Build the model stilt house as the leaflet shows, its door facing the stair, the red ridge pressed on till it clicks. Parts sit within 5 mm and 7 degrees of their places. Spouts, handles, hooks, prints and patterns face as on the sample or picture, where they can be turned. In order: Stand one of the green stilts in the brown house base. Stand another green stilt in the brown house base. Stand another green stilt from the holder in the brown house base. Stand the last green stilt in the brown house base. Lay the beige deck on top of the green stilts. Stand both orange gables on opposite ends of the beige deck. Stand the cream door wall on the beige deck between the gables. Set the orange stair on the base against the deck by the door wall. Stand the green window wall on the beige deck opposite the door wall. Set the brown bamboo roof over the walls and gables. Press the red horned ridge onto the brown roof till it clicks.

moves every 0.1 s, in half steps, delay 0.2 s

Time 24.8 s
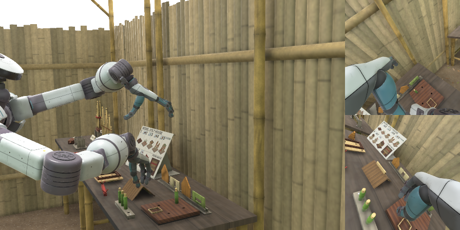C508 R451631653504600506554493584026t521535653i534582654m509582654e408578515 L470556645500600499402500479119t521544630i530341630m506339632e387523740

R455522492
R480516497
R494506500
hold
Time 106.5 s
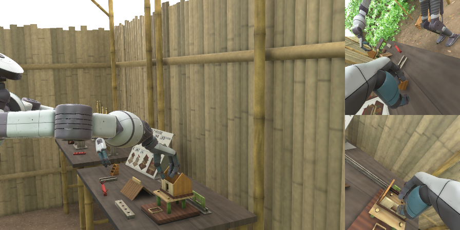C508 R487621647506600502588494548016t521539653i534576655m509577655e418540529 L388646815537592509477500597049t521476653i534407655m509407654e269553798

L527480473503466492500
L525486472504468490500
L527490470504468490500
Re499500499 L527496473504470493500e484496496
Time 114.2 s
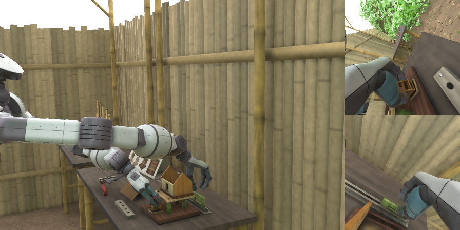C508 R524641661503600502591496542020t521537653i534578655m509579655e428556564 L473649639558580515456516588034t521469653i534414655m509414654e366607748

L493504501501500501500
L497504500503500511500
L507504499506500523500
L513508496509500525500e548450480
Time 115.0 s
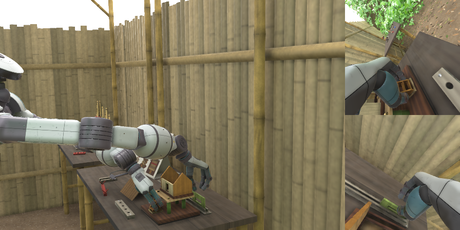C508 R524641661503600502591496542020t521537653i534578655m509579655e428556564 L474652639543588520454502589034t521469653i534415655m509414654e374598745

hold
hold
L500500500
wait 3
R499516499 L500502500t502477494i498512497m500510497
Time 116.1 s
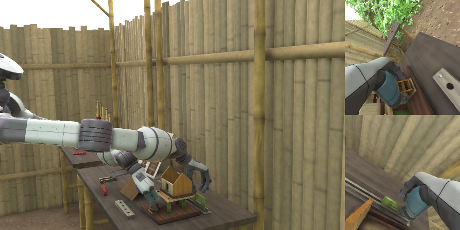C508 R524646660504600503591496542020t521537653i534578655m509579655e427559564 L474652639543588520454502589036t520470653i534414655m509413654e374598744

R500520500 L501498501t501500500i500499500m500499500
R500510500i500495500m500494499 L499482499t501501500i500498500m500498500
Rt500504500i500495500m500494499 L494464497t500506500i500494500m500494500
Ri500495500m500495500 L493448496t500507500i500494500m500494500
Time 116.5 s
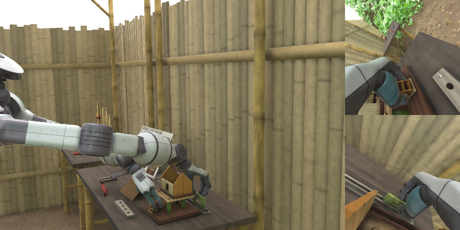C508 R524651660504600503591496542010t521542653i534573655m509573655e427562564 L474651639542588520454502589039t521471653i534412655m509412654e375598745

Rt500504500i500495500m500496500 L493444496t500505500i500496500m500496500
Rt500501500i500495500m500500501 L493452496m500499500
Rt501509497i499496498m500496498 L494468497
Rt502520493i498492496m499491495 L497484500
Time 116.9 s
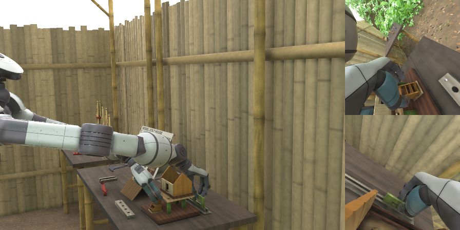C508 R524651661504600503591495542004t521544653i534568655m509568655e427562565 L472640638543588520454502589051t521477653i534406655m509406654e376593746

Rt503528488i497488494m498487493
Rt503526489
Rt503526490i497487495
R500496500m500487494
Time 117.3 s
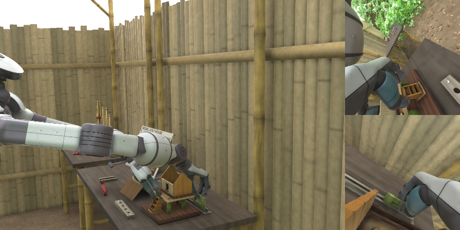C508 R524651661504600503591495542000t521547652i534567654m508568654e427562565 L472638638542588520454502589051t521478653i534406655m509406654e376593746

R500482500e500484497
R500464500e501474493 L500496500500498500500t500498500i500503500m500502500
R497442500e501466487 L497478508500494503500t500495500i500506500m500505500e503486506
R493430499e501460482 L494460520499488504500t500491500i500509500m500508500e501478513
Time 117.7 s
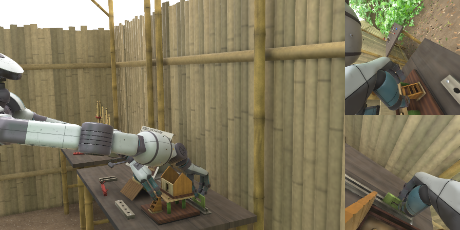C508 R524647661504600503591495542000t521547652i533568654m509568654e427559564 L472638638542588520454502589050t521477653i534407655m509407654e376592746

R487408499499498499500e499446476 L492448537497476506500t500489500i500506500m500510500e494478520
R475404497496498499500e497442475 L484458550494468508500i500506500m500505500e489488523
R465400499493498499500e496436470 L482468558494464508500t500497500i500505500m500505500e483492525
R458404497493496499500e493438470 L482476561494462508500t500501500i500501500m501500500e480496525
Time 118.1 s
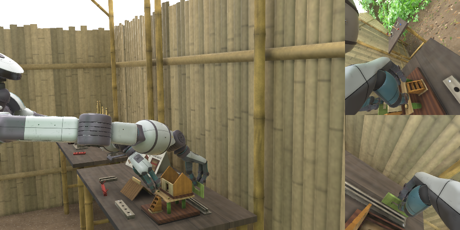C508 R521630660505600502590495543000t521547652i533568654m509568654e427549559 L469629645535591524441502580030t521466653i534416655m509416654e375589750

R452414497492496497500e491440472 L482484561493462510500t501495499i499504499m500504499e479500524
R450428493490496499500e490446473 L482488561492462508500t500501500i500502500m500501500e477502525
R456458496492496500500 L483494559493462507500t500499500i500502500m500501500e477504525
R470480499494498500500 L483496562493462507500t501491498i499506499m500505499e476504524
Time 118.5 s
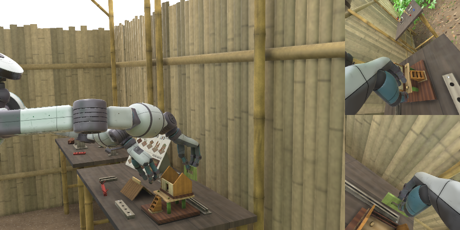C508 R512611659507600496589495545000t521547652i533568654m509568654e425536552 L465626658522594526421502561024t522464653i533420654m509419654e370589755

R484496499 L483500562492462506500t500500501i500499500m500501500e473506524
L483502562492462506500t500498500i500501500m500501500e472506525
R499502501 L482502561490462504500t499504501i501497500m500498501e470506524
R499500501 L482504561490462504500e469506525
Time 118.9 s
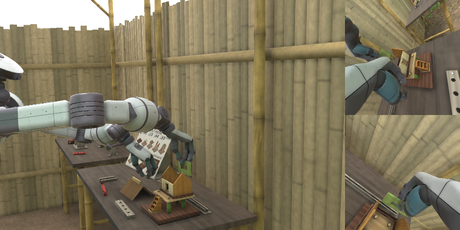C508 R508609659508600494589496546000t521547652i533568654m509568654e425534551 L461625671511596524407501537021t522462653i533421654m509421654e364590761

L480506562490462504500
L480508562490462501500
L480508562490462501500
L479512564490464501500
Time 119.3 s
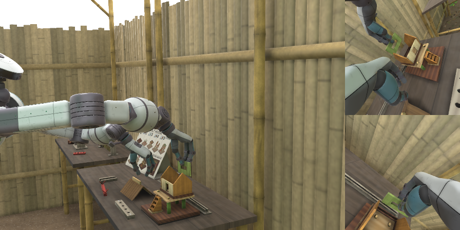C508 R507609659508600494589496546000t521547652i533568654m509568654e425534551 L456626684503598518400501510023t521464653i534420654m509420655e357592766

L480510562489464500500
L479512564490462499500e462504524
L479512564490462499500e462502524
L479514561490462499500e460506523
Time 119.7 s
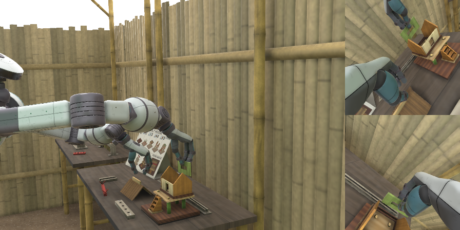C508 R507609659507600494589496546000t521547652i533568654m509568654e425534551 L452629697499600509402501482023t521464653i534420654m509420655e349594772

L480518559492464497500e462508521
L482518555493468496500
L486518542494476497500
L490516527496484499500
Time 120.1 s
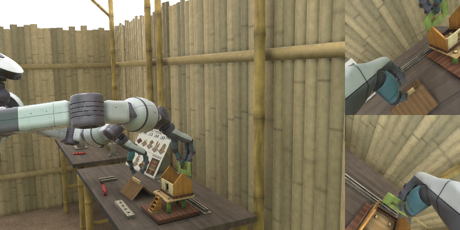C508 R507609659507600494589496546000t521547652i533568654m509568654e425534551 L448632709500600502410501457023t521464653i534420654m509420655e340596776

L496510513
L499504504500496500500
hold
hold
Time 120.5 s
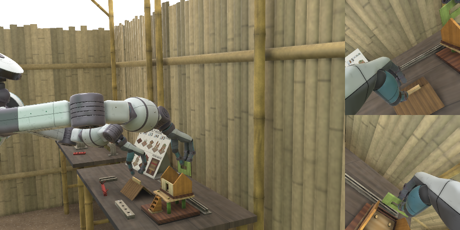C508 R507609659508600494589496546000t521547652i533568654m509568654e425534551 L446634713501600499413500450023t521464653i534420654m509420655e337597777

R499502499500498497500
R496502499500498494500
R496504499500498494500
R496504499501498496500
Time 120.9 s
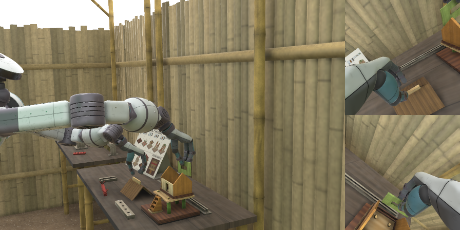C508 R507609658509599494588495547000t521547652i533568654m509568654e424534550 L446635713500600499413500450023t521464653i534420654m509420655e337597777

R499506499
R501506499501500499500
R501508499
R500510500
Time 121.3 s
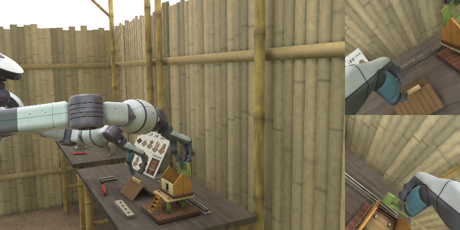C508 R507610658512599495588492548000t521547652i533568654m509568654e424535549 L446634713500600500413500450023t521464653i534420654m509420655e337597777

R497510503
R497508506
R499506504
R500506500501500501500
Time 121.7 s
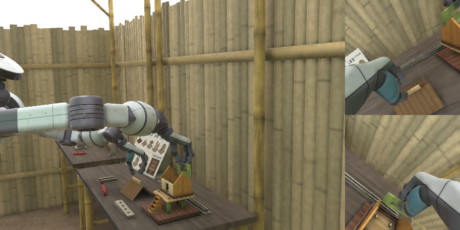C508 R507612659512599495588492548000t521547652i533568654m509568654e424536549 L446634713500600500413500450023t521464653i534420654m509420655e337597777

R500508497506500503500
R501512496506500503500
R503518494506500503500
R503524494
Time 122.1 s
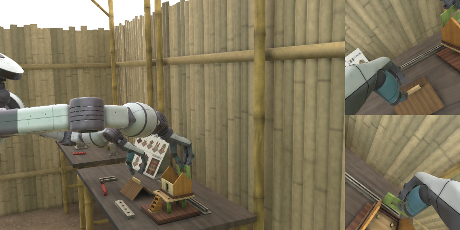C508 R507614659510599497588492547000t521547652i533568654m509568654e424538548 L446634713500600500413500450023t521464653i534420654m509420655e337597777

R501530496504500501500
R501534499e501512501
R501534499
R501526501
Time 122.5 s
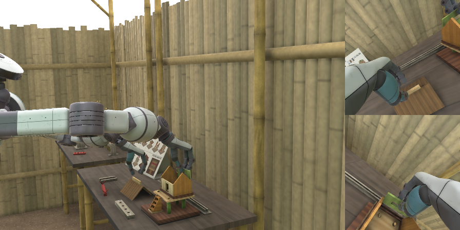C508 R507620658509600500588492547000t521547652i533568654m509568654e424541547 L446634713500600500413500450023t521464653i534420654m509420655e337597777

R500520500
R500512500
hold
hold
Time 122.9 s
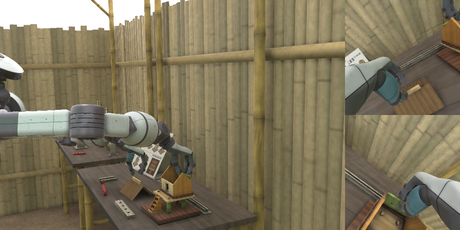C508 R507624658509600500588492547000t521547652i533568654m509568654e425543548 L446635713500600500413500450023t521464653i534420654m509420655e337597777

R500500500
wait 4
R499500499
hold
hold
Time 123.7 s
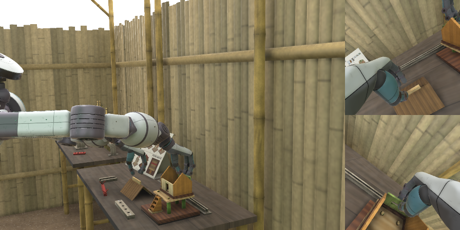C508 R507625658509600500588492547000t521547652i533568654m509568654e425544547 L446634713500600500413500450023t521464653i534420654m509420655e337597777

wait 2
R501502501499502501500
R500506503
R499508501
R499510499
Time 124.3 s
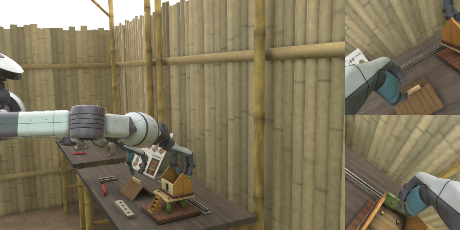C508 R507625658509600500588493546000t521547652i533568654m509568654e425544548 L446634713500600500413500450023t521464653i534420654m509420655e337597777

R499510499m498486493
R499510499
R500510497503500503500
R501512496504500504500
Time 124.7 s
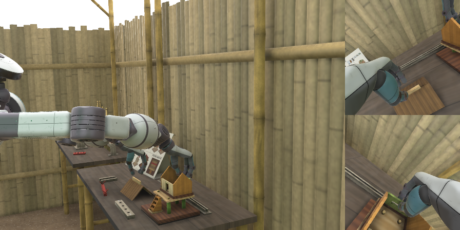C508 R507627658509600500588493546000t521547652i533568654m509567654e425545548 L446634713500600500413500450023t521464653i534420654m509420655e337597777

R503514494506500503500
R503514497504500501500
R501512499
R500510500
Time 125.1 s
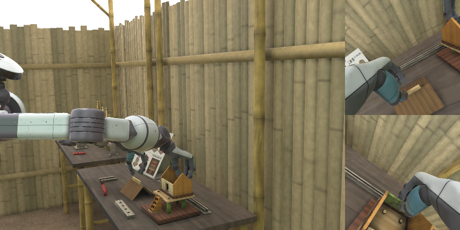C508 R507629657507600503588492546000t521547652i533568654m509567654e425547547 L446634713500600500413500450023t521464653i534420654m509420655e337597777

hold
hold
hold
R500504500t502513496i499493498m499493497 L499518499
R500502500t499500500i500499500m500499500 L499536499
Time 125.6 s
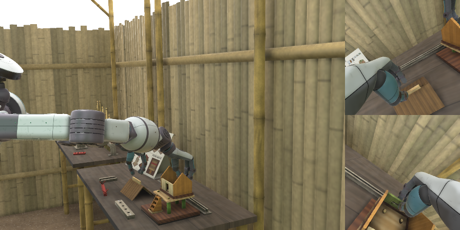C508 R507629657507600503588492546000t521547652i533568654m509567654e425547547 L446634713500600500413500450023t521464653i534420654m509420655e337597777

Rt500499500i500501500m500501500 L499544499500502500500
L500540500t500498500m500502500
Rt500500499i500501499m500501499 L499532501t500495500i500504500m500505500
R500498500i500501500m500501500 L500522500m500505500
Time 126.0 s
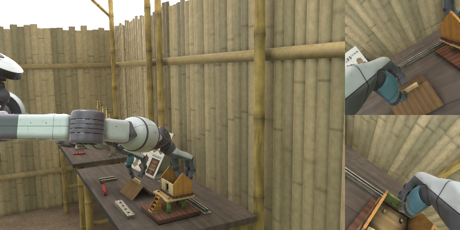C508 R507629657507600503588493546003t521545653i534569655m509569655e425547547 L446641712500600500413500451023t521464653i534420654m509420655e335600777

R500482500t500496500i500506500m500505500 L500510500t500496500m500505500
R500464500t500494500i500508500m500508500e500476500 Lt500496500i500504500m500505500
R500458500i500506500m500506500 Li500504500m500505500
R499466501t500498500i500502500 Lt500496500i500504500m500505500
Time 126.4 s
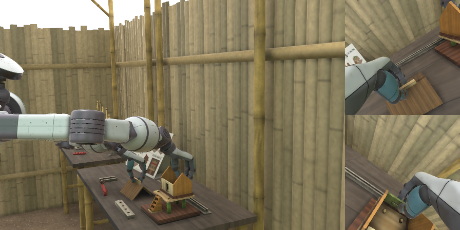C508 R507627657507600503588493546009t521543652i534572654m509572655e424545546 L446645712500600500413500451013t521459653i534424654m509426655e335601776

R500482500t500500501 Lt500496500i500504500m500505500
Lt500498500i500504500m500501499
Lt500501500i500504500m500500499
Lt500498499i499500500m500502499
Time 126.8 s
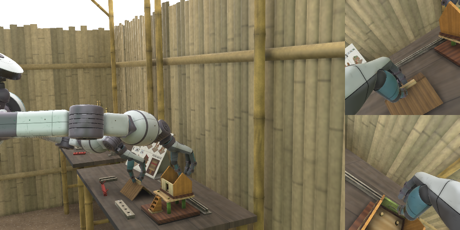C508 R507621657507600503588493546017t521539653i534576654m509576654e424543546 L446645712501600500413500451006t521456654i534429654m509431655e335601776

R497498500 L500498500t501486495i498505498m499508497
R484490493 L500482500t503472490i497510496m499513494e504488504
R466480483 L501458499t504465485i497515494m498517492e508480506
R443480469 L506428494i497516493e520474503
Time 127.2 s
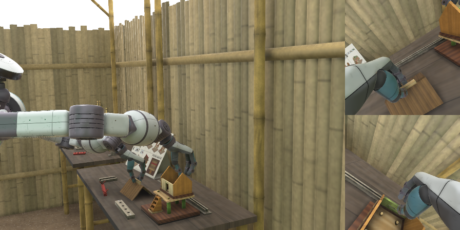C508 R507621657507600503588493546016t521539653i534576654m509576654e424542545 L446645712500600500413500451003t521455653i533430654m509432654e335600777

R425486459 L510408487m499517491e533468499
R412498452 L518396479
R409502452e470494428 L525394472
R409508452e469494432 L534402460
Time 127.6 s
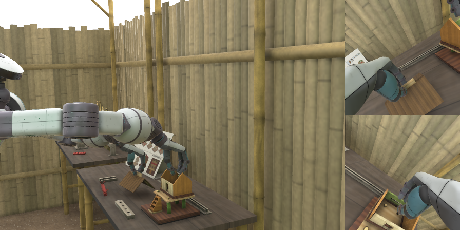C508 R494618650507600503588492546016t521539653i534576654m509576654e419540531 L447629711501600500413501451002t522453653i533431654m510432654e341594776

R411508453e467498434 L541408453500502500500
R409510452e466504435 L549416445
R409512452e466508441 L555428436
R417508456e466504443 L562440426501502501500
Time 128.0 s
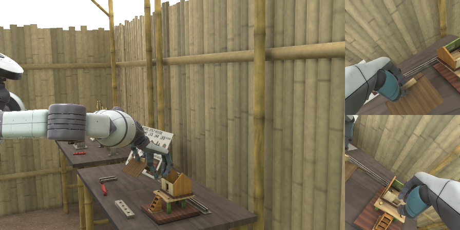C508 R475619640508600503588492546016t521539653i534576654m509576654e412540517 L455609702501600499412500452002t523454653i533431654m513433654e356588769

R425508462e469504452 L568454421
R442508470e476502465 L571472418501504499500
R460504480 L573482418i498514494
R479504490 L572496416e565486421
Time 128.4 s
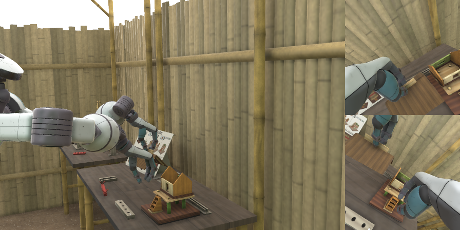C508 R458621632507600503588492546016t521539653i534576654m509576654e406541507 L468597687500600500412500453002t523454653i533431654m513433654e374583754

L573502415499502499500e559484418
L573512415499504499500e552488417
L573518418t501467485m495517490e548492415
L569524422500502497500e542496418
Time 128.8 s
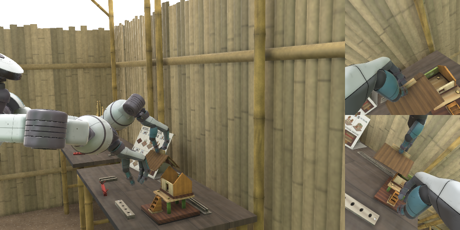C508 R454621630507600503588492546016t521539653i534576654m509576654e405541505 L483596669500600500411499454002t523454653i533431654m513432654e387579736

L561528428500502497500e535498425
L541530450500502497500
L523526475
L510520493
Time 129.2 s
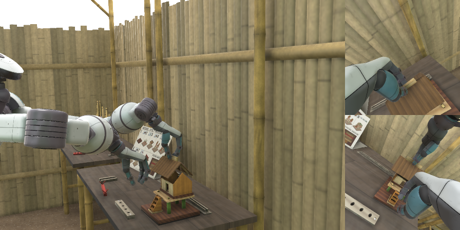C508 R454621630507600503588493546016t521539653i534576654m509576654e405541505 L497601653499600500410499456002t523453653i533431654m513432654e395578720

L504510499
Lt501468486m494518490
hold
hold
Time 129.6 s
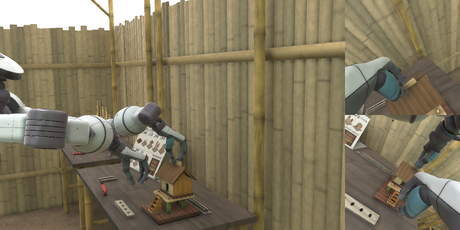C508 R454621630507600503588493546016t521539653i534576654m509576654e405541505 L499604651500600500410500456002t523454653i533431654m513432654e395580719

hold
L497502503500502497500
L496502507499504496500
L494504508499504496500i498513495
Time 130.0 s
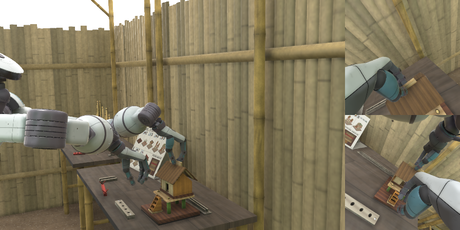C508 R454621630507600503588493546016t521539653i534576654m509576654e405541505 L499604651501600500410500456002t523454653i533431654m512432654e395580719

L496502507499502496500
L496502504499502496500
L497502506499504496500
L496502507499504496500i497512495m495519489
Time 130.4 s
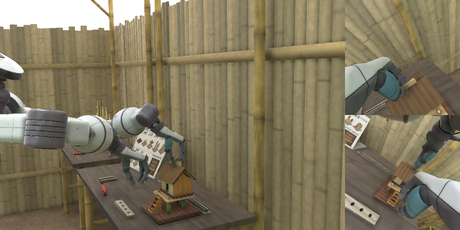C508 R454621630507600503588493546016t521539653i534576654m509576654e405541505 L498605652504600499409503458002t523454653i534431654m512432654e393582723

L496504507499502496500
L497508506
L499512501i498514495m501515492
L500512497
